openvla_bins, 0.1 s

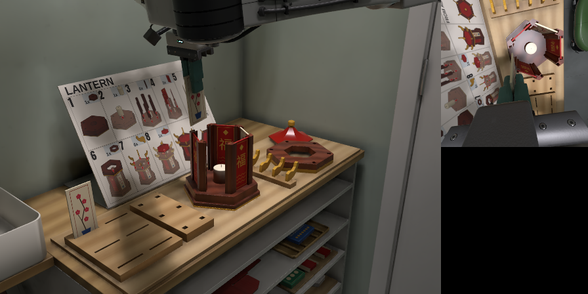R -58 -137 1023, 9 88 47, 75 25 -61, 6. Base. Camera 527, -1 -93 -38

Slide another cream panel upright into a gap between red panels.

130 128 131 128 128 128 1 128 128 128
